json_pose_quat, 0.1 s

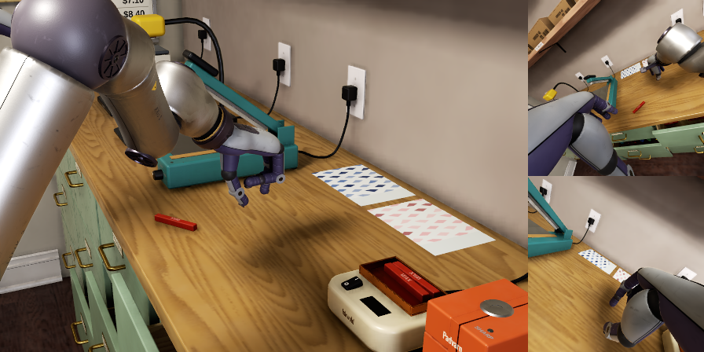R 609 -359 101, 21 -2 -98, 73 -66 17, 9, tips 17 29 137, 24 73 138, 6 36 99, -11 31 88. L 467 -35 275, -1 -1 -100, -91 41 1, 106, tips 17 12 136, 28 -115 137, 6 -116 138, -18 -116 134. Camera -282 -661 492, 89 29 -36, 30 -95 -1
{"right": {"position": [0.609, -0.359, 0.101], "rotation": [0.050, 0.906, 0.409, 0.093], "gripper": 0.009, "thumb": [0.017, 0.029, 0.137], "index": [0.024, 0.073, 0.138], "middle": [0.006, 0.036, 0.099], "ring": [-0.011, 0.031, 0.088]}, "left": {"position": [0.467, -0.035, 0.275], "rotation": [0.008, 0.542, -0.840, 0.002], "gripper": 0.106, "thumb": [0.017, 0.012, 0.136], "index": [0.028, -0.115, 0.137], "middle": [0.006, -0.116, 0.138], "ring": [-0.018, -0.116, 0.134]}}

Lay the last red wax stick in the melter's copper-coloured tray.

{"right": {"position": [0.620, -0.308, 0.096], "rotation": [0.026, 0.889, 0.446, 0.106], "thumb": [0.016, 0.028, 0.137], "index": [0.024, 0.072, 0.138], "middle": [0.005, 0.036, 0.098]}}
